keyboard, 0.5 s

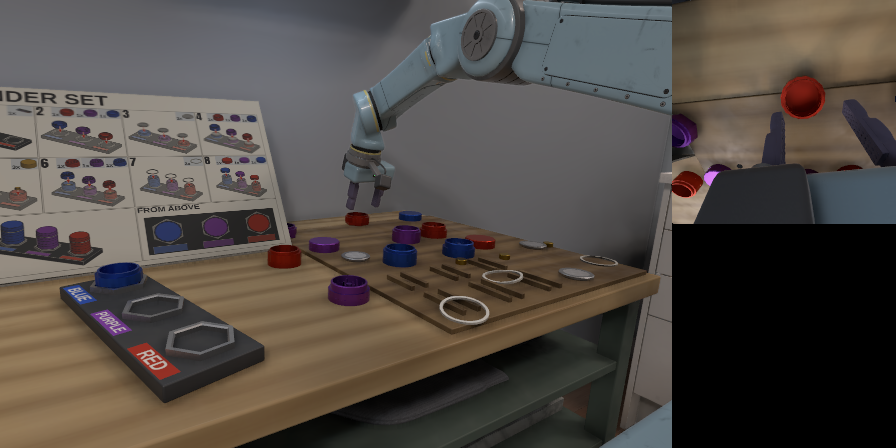R 39 150 897, -17 96 22, 80 1 60, 59. Base. Camera 206, 1 21 98, 100 -2 0

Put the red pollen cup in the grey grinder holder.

> a4 f16 w4
